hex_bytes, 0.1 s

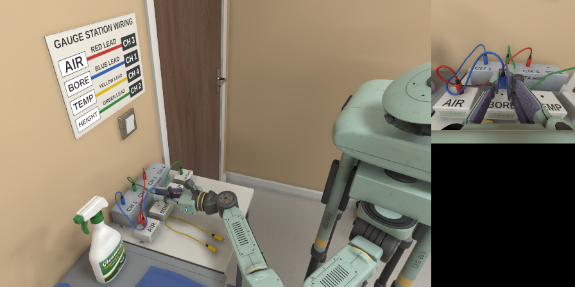R -189 689 742, -93 13 33, 33 -6 94, 12. Base. Camera 780, 0 54 84, 100 0 0

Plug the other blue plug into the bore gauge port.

7F58037FD80481480BFFF800800800
